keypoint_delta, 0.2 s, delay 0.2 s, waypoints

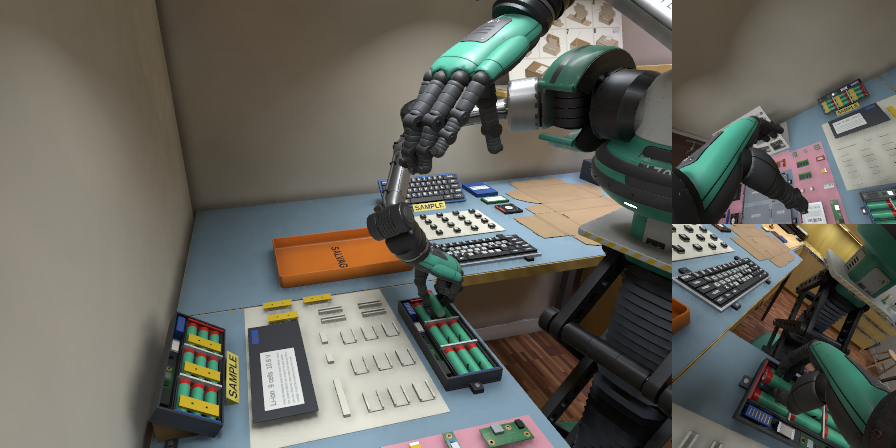R 182 487 706, -1 100 7, 98 -1 21, 13, tips 14 33 124, 24 61 125, 6 61 125, -10 43 56, -22 42 51. L 126 122 458, 0 100 0, 90 0 44, 96, tips 15 12 123, 21 -106 124, 4 -106 125, -13 -107 122, -28 -104 102. Base. Camera 531, -1 41 91, 100 3 0

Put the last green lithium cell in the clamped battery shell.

R497508508518501487493501481t500513496i499494498m500494498r501499500l500500500 L499499500500501500501501500 B500500500
